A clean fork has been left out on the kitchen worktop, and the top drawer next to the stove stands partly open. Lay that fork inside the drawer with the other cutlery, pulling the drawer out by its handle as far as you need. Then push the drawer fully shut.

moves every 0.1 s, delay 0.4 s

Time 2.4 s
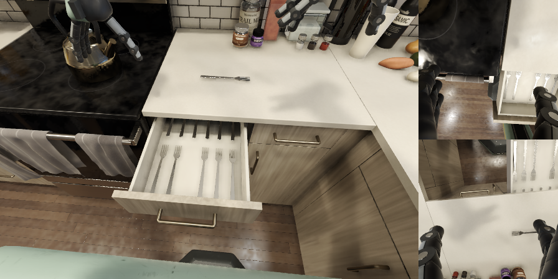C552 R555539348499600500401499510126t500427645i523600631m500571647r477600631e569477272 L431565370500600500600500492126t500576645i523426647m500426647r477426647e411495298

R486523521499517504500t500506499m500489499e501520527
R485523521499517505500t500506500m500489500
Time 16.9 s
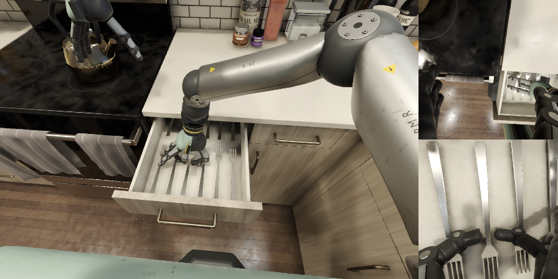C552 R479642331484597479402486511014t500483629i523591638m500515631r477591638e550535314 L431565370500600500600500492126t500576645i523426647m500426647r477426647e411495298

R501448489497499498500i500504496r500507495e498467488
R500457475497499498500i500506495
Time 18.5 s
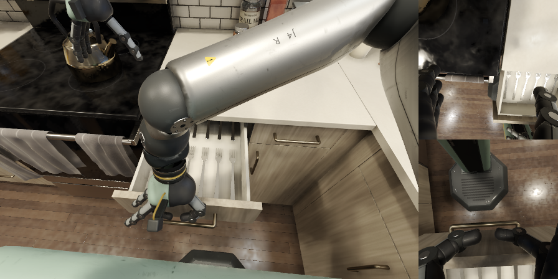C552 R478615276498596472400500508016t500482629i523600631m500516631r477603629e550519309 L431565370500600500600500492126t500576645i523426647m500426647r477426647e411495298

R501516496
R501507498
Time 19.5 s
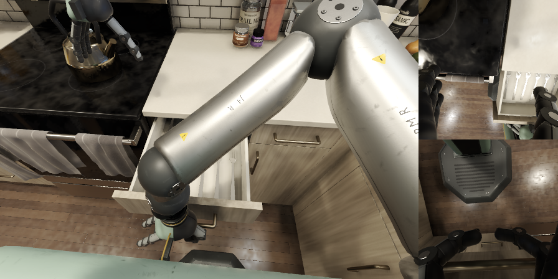C552 R478638273499599486400500508016t500482629i523600631m500516631r477603629e536529311 L431565370500600500600500492126t500576645i523426647m500426647r477426647e412495298

R503499533509499500500
R504500541513500499500e497487495
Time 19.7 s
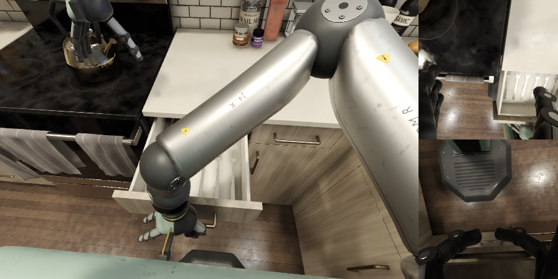C552 R478638276499599486400500508016t500482629i523600631m500516631r477603629e538529311 L431565370500600500600500492126t500576645i523426647m500426647r477426647e412495298

R504500547515500499500e494487494
R504500548515499499500e495490495
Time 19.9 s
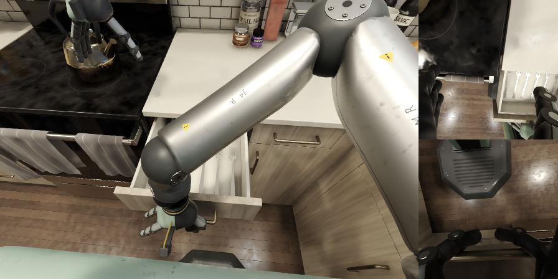C552 R478638280499599488400500508016t500482629i523600631m500516631r477603629e538529311 L431565370500600500600500492126t500576645i523426647m500426647r477426647e412495299

R505500548515499499500e494493496
R505501548516500499500t500501499e494498498
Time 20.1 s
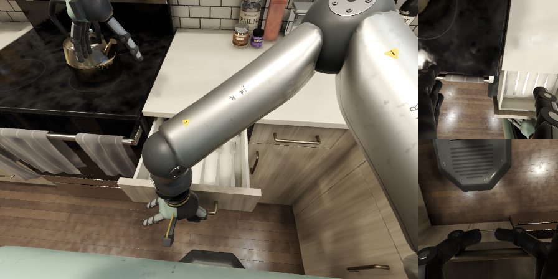C552 R479638287499600496400500508016t500482629i523600631m500516631r477603629e539527311 L431565371500600500600500492126t500576645i523426647m500426647r477426647e412495299

R504501548516500499500e499509503
R504501548516499499500e504519507
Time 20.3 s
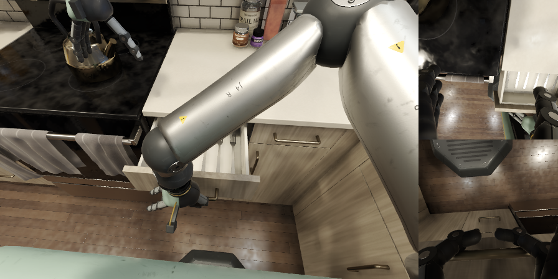C552 R480639298500600507400500508016t500482629i523600631m500516631r477603629e538524310 L431565371500600500600500492126t500576645i523426647m500426647r477426647e412495299

R505501548516499499500e504519507
R505501548515500499500m500500499
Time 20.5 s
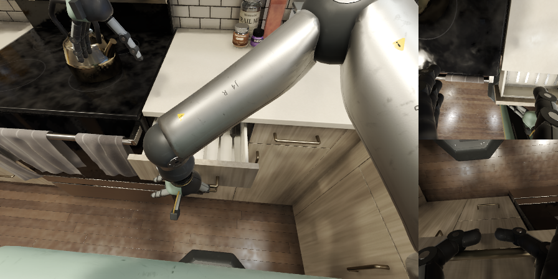C552 R480639308501598518400500508016t500482629i523600631m500516631r477603629e536523309 L431565371500600500600500492126t500576645i523426647m500426647r477426647e412495299

R504500546512500499500e503512504
R504500542509499499500e509516506
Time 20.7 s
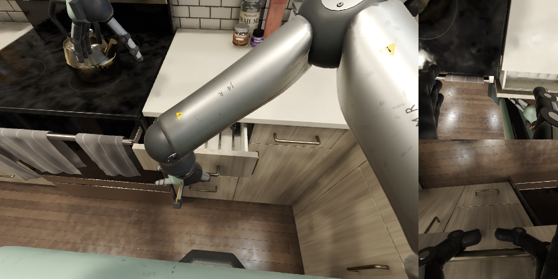C552 R481639318502596529400500508016t500482629i523600631m500516631r477603629e536524309 L431565371500600500600500492126t500576645i523426647m500426647r477426647e412495299

R504500537
R503499531502499500500
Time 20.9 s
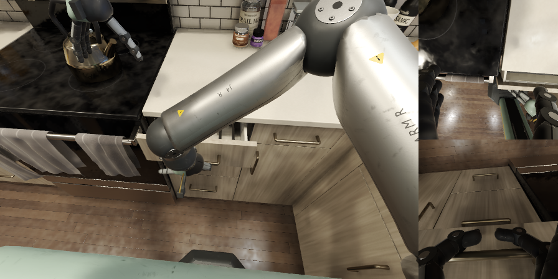C552 R482640329503592540400500508016t500482628i523600631m500516631r477603629e537528310 L431565371500600500600500492126t500576645i523426647m500426647r477426647e412495298

R503498525t500500501m500500501
R502499517
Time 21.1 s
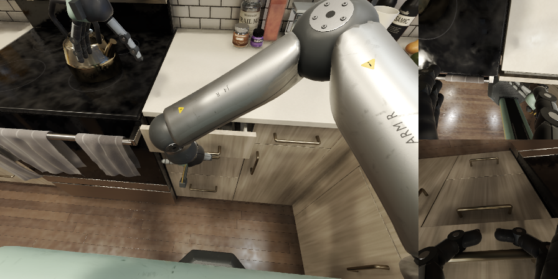C552 R483640339504588547400500508015t500482628i523600631m500516630r477603629e537530311 L431565370500600500600500492126t500576645i523426647m500426647r477426647e412495298

R501499512
R501499509
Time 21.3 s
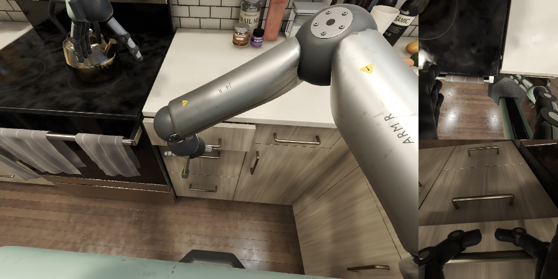C552 R483640346504587549400500508015t500482628i523600631m500516630r477603629e539533312 L431565370500600500600500492126t500576645i523426647m500426647r477426647e412495298

R501499507
R501499504
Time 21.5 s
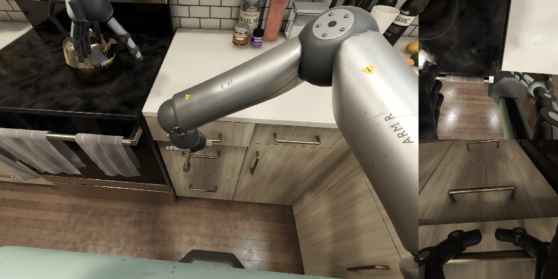C552 R484640352504586550400500508016t500483629i523600631m500516630r477603629e540534312 L431565370500600500600500492126t500576645i523426647m500426647r477426647e412495298

hold
hold
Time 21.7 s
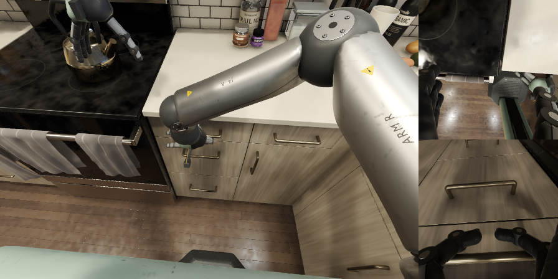C552 R484640354504586550400500507016t500482629i523600631m500516631r477603629e541534313 L431565370500600500600500492126t500576645i523426647m500426647r477426647e411495298

R501499501
R501499500t500498500m500502500
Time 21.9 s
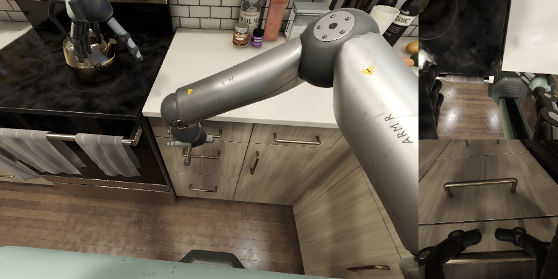C552 R484640355504587550400500508016t500482629i523600631m500516631r477603629e541534313 L431565370500600500600500492126t500576645i523426647m500426647r477426647e411495298

R500499493t500494500m500506500
R500498483t500490499m500510499
R498496470t500487501m500511500e495495498
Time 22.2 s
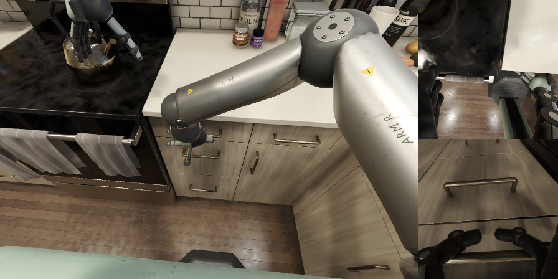C552 R484640356504586550400500508016t500482629i523600631m500516631r477603629e541535313 L431565370500600500600500492126t500576645i523426647m500426647r477426647e412495298

R498493461t500492501m500507500e493493497
R497488456e492490496
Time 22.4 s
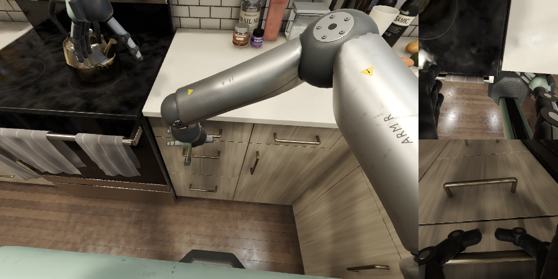C552 R484640356504586550400500508016t500482629i523600631m500516631r477603629e541535313 L431565370500600500600500492126t500576645i523426647m500426647r477426647e412495298

R497483458t500499500e491488495
R498483466t500500499
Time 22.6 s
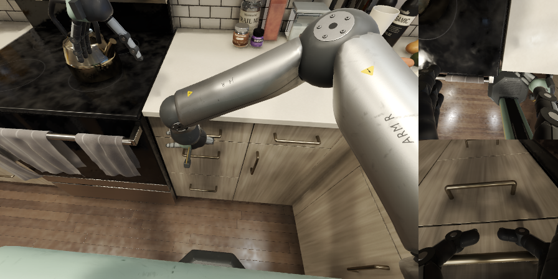C552 R484640352504586550400500508025t500478629i523600631m500521631r477603629e541534313 L431565370500600500600500492126t500576645i523426647m500426647r477426647e412495298

R499485474
R499488481e494489495
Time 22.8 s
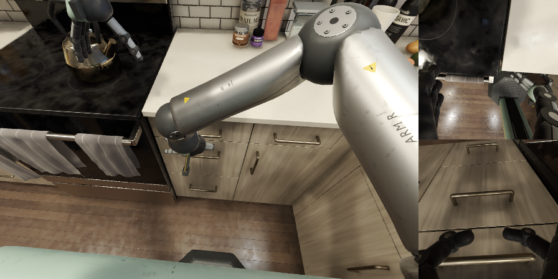C552 R483638344503587550400500507038t500471630i523600631m500527631r477603629e539532312 L431565370500600500600500492126t500576645i523426647m500426647r477426647e411495298

R500491487e493488494
R500495492e495493496
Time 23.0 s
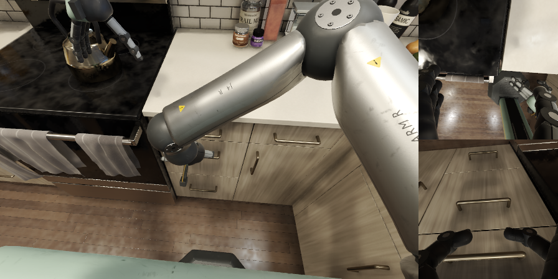C552 R483635335503586550400499507040t500470630i523600631m500528631r477603629e538530311 L431565370500600500600500492126t500576645i523426647m500426647r477426647e411495298

hold
hold
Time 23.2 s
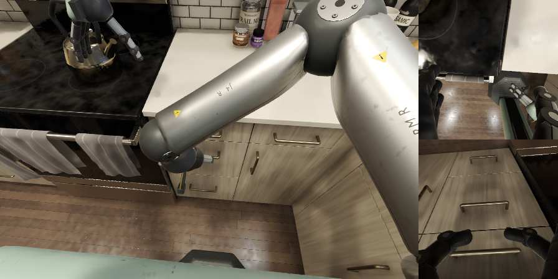C552 R482632329503587550400499507039t500470629i523600631m500528631r477603629e536527310 L431565370500600500600500492126t500576645i523426647m500426647r477426647e412495298

hold
hold
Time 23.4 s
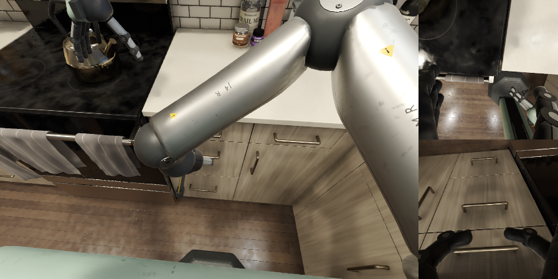C552 R482630327503587550400500507039t500470629i523600631m500528631r477603629e535524309 L431565370500600500600500492126t500576645i523426647m500426647r477426647e412495298

hold
hold
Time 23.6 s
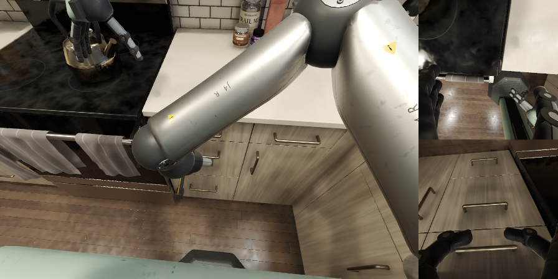C552 R482630326503587550400500507039t500470629i523600631m500528631r477603629e534524308 L431565370500600500600500492126t500576645i523426647m500426647r477426647e412495298

hold
hold
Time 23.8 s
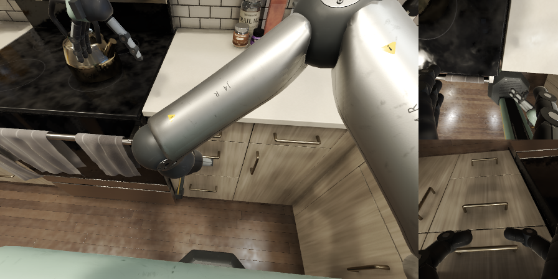C552 R482630326503587550400500507039t500470629i523600631m500528631r477603629e534524308 L431565370500600500600500492126t500576645i523426647m500426647r477426647e412495298

hold
hold
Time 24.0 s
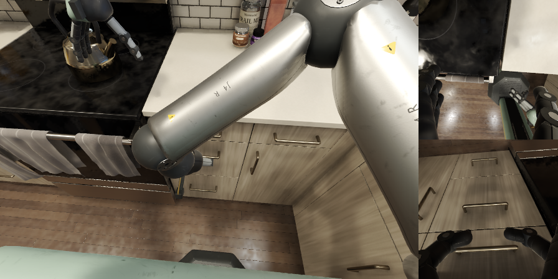C552 R482630326503587550400500507039t500470629i523600631m500528631r477603629e534524308 L431565370500600500600500492126t500576645i523426647m500426647r477426647e412495298

hold
hold
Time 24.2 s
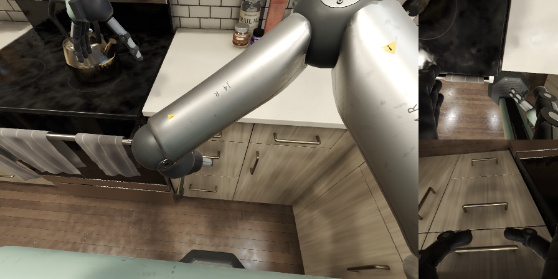C552 R482630326503587550400500507039t500470629i523600631m500528631r477603629e534524308 L431565370500600500600500492126t500576645i523426647m500426647r477426647e412495298

hold
hold
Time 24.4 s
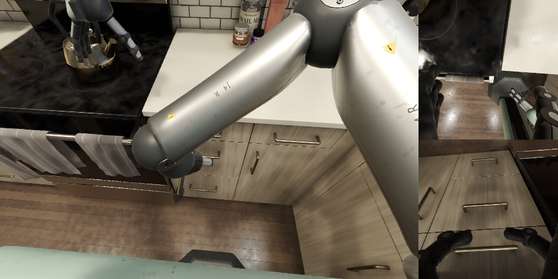C552 R482630326503587550400500507039t500470629i523600631m500528631r477603629e534524308 L431565370500600500600500492126t500576645i523426647m500426647r477426647e412495298

done
